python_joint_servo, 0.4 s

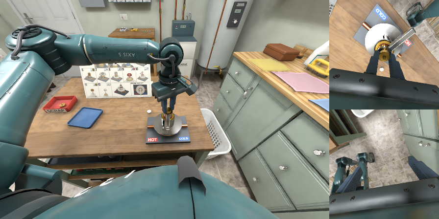R joints 27 103 -7 114 -70 104 -158, 311 -438 256, 0 0 -100, 0 -100 0, 110. L joints 102 24 -96 102 -79 87 -62, 421 52 153, -1 0 -100, -66 75 1, 24. Torso joints 339. Base. Head 10 46. Camera 109 14 469, 69 12 -72, 17 -99 0
right.servo_j([0.477, 1.804, -0.119, 1.988, -1.223, 1.813, -2.752])
right.gripper.move(0.110)
left.servo_j([1.785, 0.424, -1.676, 1.775, -1.373, 1.523, -1.079])
left.gripper.move(0.024)
torso.move(0.339)
base.move(0.000, 0.000, 0.000)
head.move(0.169, 0.798)

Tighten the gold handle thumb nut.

right.servo_j([0.479, 1.803, -0.125, 1.989, -1.225, 1.810, -2.752])
left.servo_j([1.799, 0.423, -1.696, 1.774, -1.363, 1.506, -1.011])
left.gripper.move(0.000)
torso.move(0.340)
